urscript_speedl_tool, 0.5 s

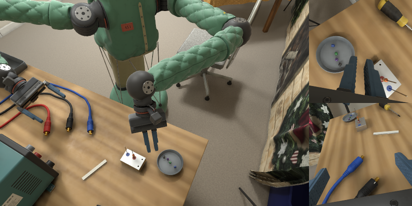R -408 574 436, 82 42 -40, -47 8 -88, 110. L -30 594 278, 12 83 -55, -98 0 -21, 14. Camera 704, -3 79 61, 100 4 0

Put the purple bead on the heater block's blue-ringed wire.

speedl(in_tool([0.000, 0.000, 0.001, 0.00, 0.00, 0.00]), a=5) # right
rq_move(0) # right
speedl(in_tool([-0.043, -0.094, 0.105, 0.27, 0.00, -0.42]), a=5) # left
rq_move(223) # left
